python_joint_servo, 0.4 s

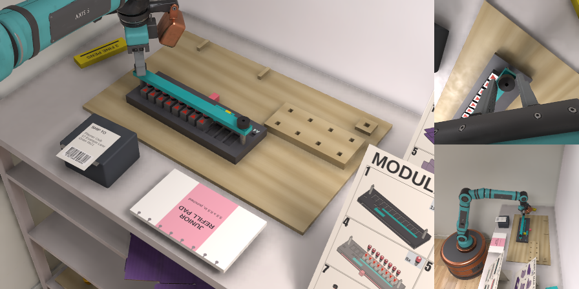R joints -5 14 87 0 79 52, 796 58 924, 0 0 -100, 73 68 0, 35. Camera -61 -721 1820, 59 39 -71, 55 -84 -1
arm.servo_j([-0.080, 0.242, 1.511, -0.002, 1.386, 0.904])
arm.gripper.move(0.035)

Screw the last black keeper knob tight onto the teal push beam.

arm.servo_j([-0.081, 0.243, 1.511, -0.005, 1.385, -0.096])
